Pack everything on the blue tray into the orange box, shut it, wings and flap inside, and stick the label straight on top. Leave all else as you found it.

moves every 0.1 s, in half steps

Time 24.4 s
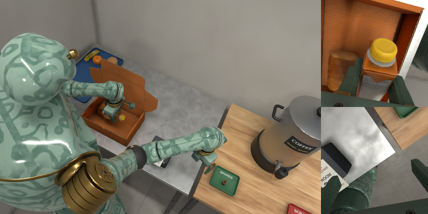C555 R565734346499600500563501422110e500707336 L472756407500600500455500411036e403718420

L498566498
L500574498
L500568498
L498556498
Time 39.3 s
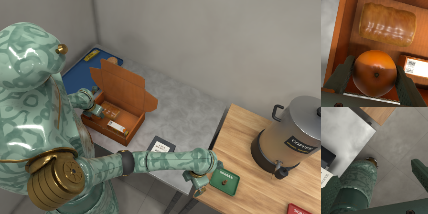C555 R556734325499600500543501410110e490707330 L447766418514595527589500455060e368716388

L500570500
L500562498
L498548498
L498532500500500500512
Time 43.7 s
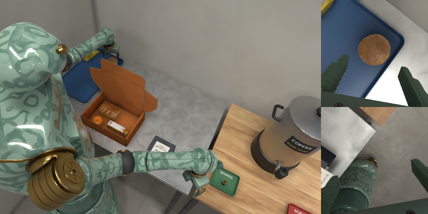C555 R556734325499600500543501410110e490707330 L452761526502595531600500493078e405708452

hold
hold
hold
L501524508500500500497
L501548516500500500496
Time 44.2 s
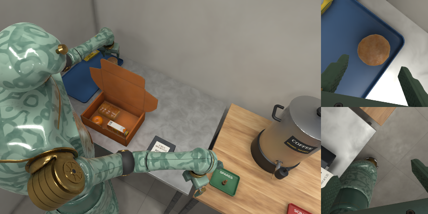C555 R556734325499600500543501410110e490707330 L452763526502595531600500493075e406708453

L502564522
L502570524
L501558520
L500540514502500500497
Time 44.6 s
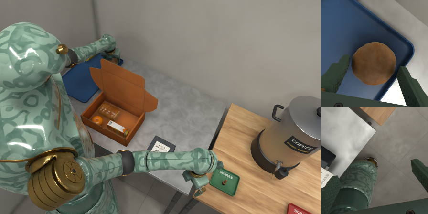C555 R556734325499600500543501410110e490707330 L452777531502595530600500493074e413704456

L501522508502500500496
L500508502
L500502500500500500497
hold
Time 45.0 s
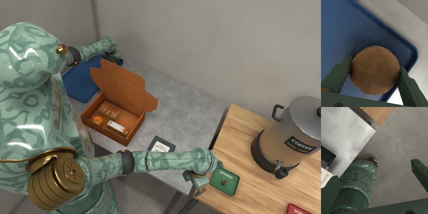C555 R556734325499600500543501410110e490707330 L453781532502595531600500493067e416702457

L500498500500500500497
hold
hold
hold
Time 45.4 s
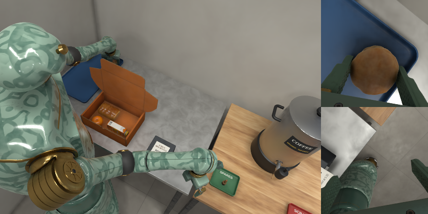C555 R556734325499600500543501410110e490707330 L453780532502595531600500493065e416702457

L498500500500500500497
L498500500500500500496
L500500498500500500509
L500500498500500500497
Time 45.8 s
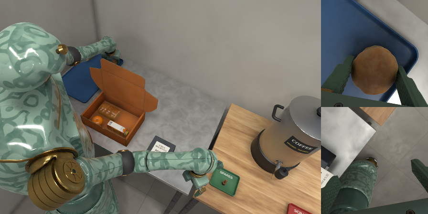C555 R556734325499600500543501410110e490707330 L453781532502595531600500493063e416702457

hold
L500498500
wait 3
L500498500500500500497
L498494500500500500496
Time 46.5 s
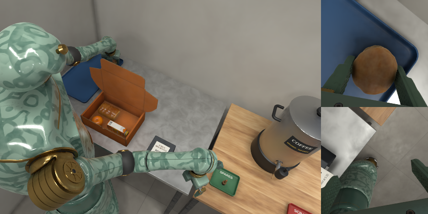C555 R556734325499600500543501410110e490707330 L453781532502595531600500493060e416702457

L495476497500500500509
L486456490500498500497
L461454472500496502500
L433460455498496502500
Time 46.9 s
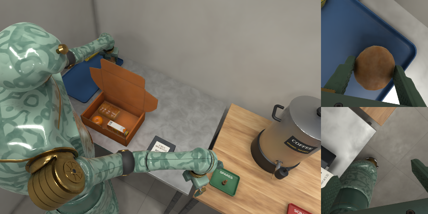C555 R556734325499600500543501410110e490707330 L449773529501595531600501494059e407707454

L419468443498494502500
L414474438499494504500
L416478436499494504500
L417478431497494505500e416510448
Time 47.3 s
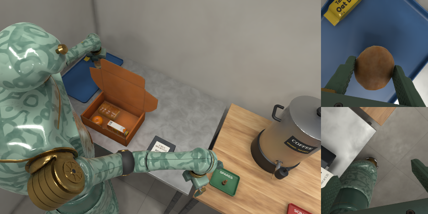C555 R556734325499600500543501410110e490707330 L431767516498595530600503498057e386713443

L420476427497496505500
L426476424497496505500
L433476418
L440476415499498504500
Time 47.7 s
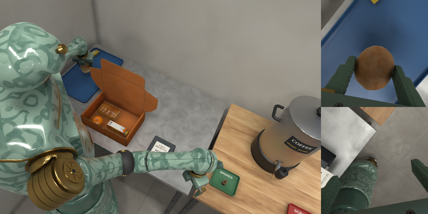C555 R556734325499600500543501410110e490707330 L415761499495596529600505501057e370714428

L454478413499500504500
L468480410496502503500
L484484422
L498488433498504502500
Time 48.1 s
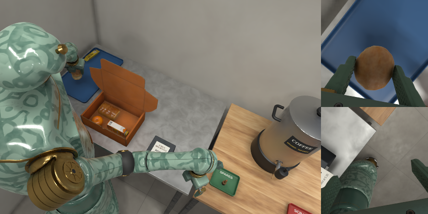C555 R556734325499600500543501410110e490707330 L409757480494596528600507500057e361713414

L517488426498508502500
L534488413498510500500
L550490412498512498500e511510459
L565494418498512498500e525516469
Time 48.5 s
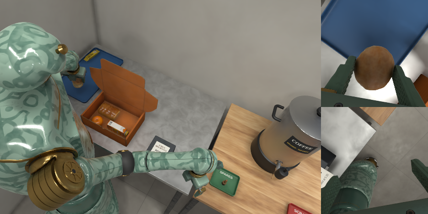C555 R556734325499600500543501410110e490707330 L416754463495596528599507492057e362714404

L574496424498514498500e540522473
L583498429500514498500e548526475
L586500432499514496500e555526480
L588502436499516496500e558526482
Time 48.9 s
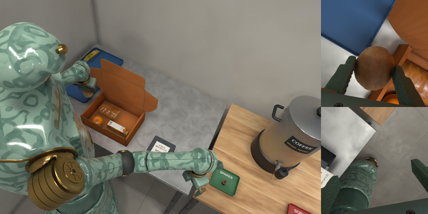C555 R556734325499600500543501410110e490707330 L433754447500596528598506482057e372719399

L589502442499516496500e563522487
L592502443499514496500e565520489
L594504445499514496500e566516493
L594506447499516496500e566514497
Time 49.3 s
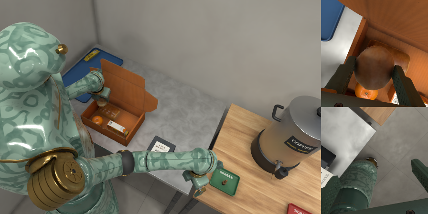C555 R556734325499600500543501410110e490707330 L454754435505596528596504471057e386724396

L594506447499516496500e567512498
L595506449501514496500e567508500
L591506452501514496500e565504503
L586506457499514496500
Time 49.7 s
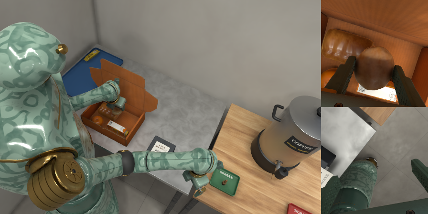C555 R556734325499600500543501410110e490707330 L475756425510595528592502460057e401726396

L567504466499512496500
L546502476499508496500
L522502488
hold
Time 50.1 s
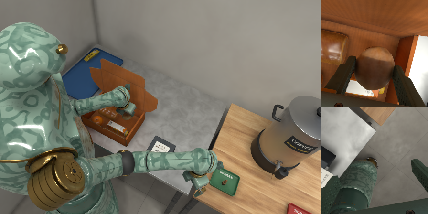C555 R556734325499600500543501410110e490707330 L486757419514595528589500455057e410726396

hold
hold
hold
L500518500
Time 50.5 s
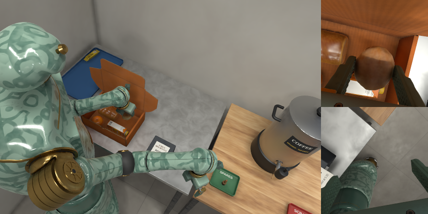C555 R556734325499600500543501410110e490707330 L486757419514595527589500455057e409726397

L500536498
L498552498e485502533
L498560500
L498556500
